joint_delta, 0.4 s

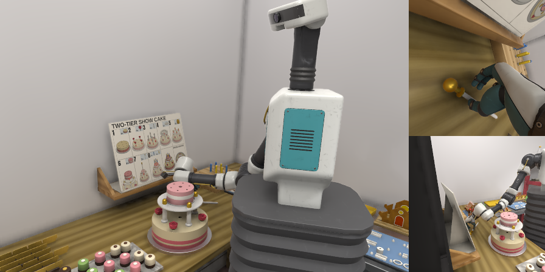R joints 17 19 68 -19 -84 67, 421 -497 26, -24 -1 -97, 25 -97 -5, 28, tips 15 26 124, 24 68 125, 6 69 125, -10 40 66, -21 39 60. Torso joints 445. Base. Camera 69 837 691, 21 -95 -25, -97 -23 4

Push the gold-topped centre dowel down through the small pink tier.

R520475473475509504493t500504500i500496500m500495500r500500500l500500500 B500500500
